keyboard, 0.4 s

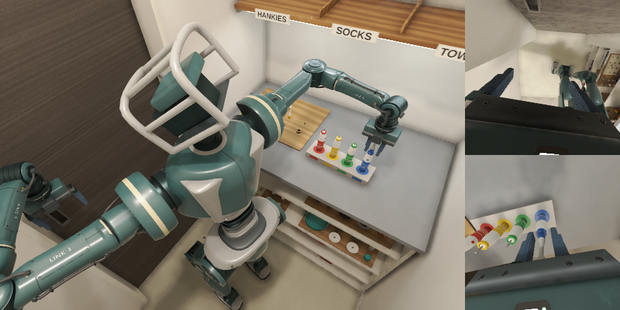R 473 782 646, 0 100 -1, 77 -1 -64, 32. L -592 693 382, 0 100 0, 72 0 70, 110. Base. Camera 943, -7 76 64, 100 9 0

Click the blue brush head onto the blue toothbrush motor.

R> a1 r8 s1
